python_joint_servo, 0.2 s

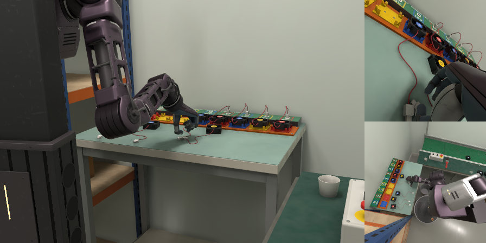R joints -27 12 16 127 -1 -69 32, 310 -319 18, 4 -2 -100, 81 -58 4, 10, tips 14 24 91, 14 55 92, 5 37 63, -8 34 55, -18 33 50. Torso joints 730. Base. Camera -884 -584 379, 94 22 -25, 22 -98 -3
arm.servo_j([-0.468, 0.212, 0.284, 2.218, -0.026, -1.197, 0.555])
arm.gripper.move(0.010)
arm.move_thumb(0.014, 0.024, 0.091)
arm.move_index(0.014, 0.055, 0.092)
arm.move_middle(0.005, 0.037, 0.063)
arm.move_ring(-0.008, 0.034, 0.055)
arm.move_little(-0.018, 0.033, 0.050)
torso.move(0.730)
base.move(0.000, 0.000, 0.000)

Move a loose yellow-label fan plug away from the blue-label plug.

arm.servo_j([-0.485, 0.205, 0.281, 2.184, -0.042, -1.149, 0.571])
arm.move_little(-0.017, 0.033, 0.049)
